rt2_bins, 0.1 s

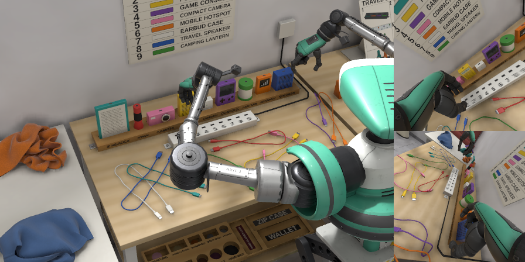R 656 -178 153, -1 -1 -100, 23 97 -1, 43, tips 15 7 119, 15 87 120, 6 44 74, -10 40 66, -21 39 59. L 593 280 191, 0 1 -100, -100 0 0, 24, tips 15 -28 124, 21 -66 126, 4 -67 125, -12 -67 122, -28 -69 109. Base. Camera -661 850 1324, 67 -30 -67, -41 -91 1

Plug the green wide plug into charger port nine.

0 128 128 128 128 128 128 141 128 128 128 128 128 128 128 128 128 128 128 128 128 128 128 128 128 128 128 128 128 191 128 128 128 128 128 128 128 128 128 128 128 128 128 128 128 128 128 128
